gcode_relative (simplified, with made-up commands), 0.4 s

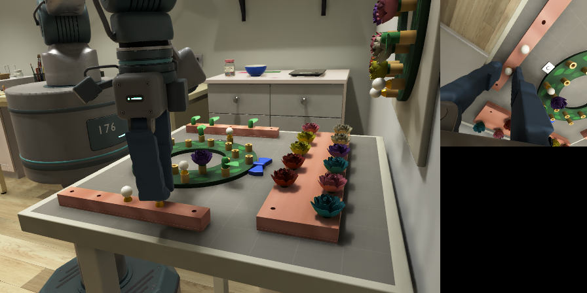R 653 -324 845, 0 0 -100, -49 87 0, 23. Camera 942 -617 1024, -52 80 -31, 84 53 -5

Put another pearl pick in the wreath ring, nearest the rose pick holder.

G91 G1 X1.1 Y-2.8 Z-9.2
